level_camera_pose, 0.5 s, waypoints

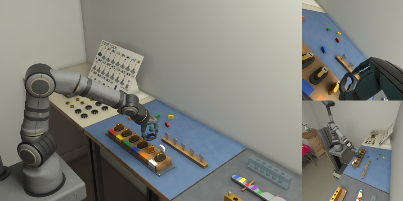R 0 702 1020, 1 100 0, 76 -1 65, 30, tips 13 11 104, 12 70 105, 5 37 53. Base. Camera 823, 0 47 88, 100 -1 0
R500675505501600500576499565030t500500500i500500500m500500500 B500500500

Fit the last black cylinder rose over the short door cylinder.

R501676506500600500576500565016t501514498i501485499 B501500500
